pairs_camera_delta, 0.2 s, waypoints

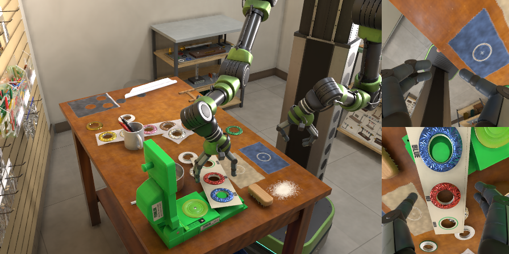R 83 160 1194, -1 90 43, -98 8 -20, 111, tips 0 -65 145, 12 64 147, -12 64 147. L 389 59 1325, -1 85 53, -95 -17 26, 47, tips 0 33 130, 12 -32 131, -12 -32 131. Base. Camera 827, 1 -85 -53

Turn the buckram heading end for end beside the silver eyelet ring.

R: position x=-1 y=+6 z=+7 grip=+1 thumb thumb_x=+0 thumb_y=+0 thumb_z=+0 index index_x=+0 index_y=+0 index_z=+0 middle middle_x=+0 middle_y=+0 middle_z=+0 | L: position x=+0 y=+0 z=+0 grip=-1 thumb thumb_x=+0 thumb_y=-1 thumb_z=+0 index index_x=+0 index_y=+1 index_z=+0 middle middle_x=+0 middle_y=+0 middle_z=+0 | base forward=+0 left=+0 turn_left=+0.0
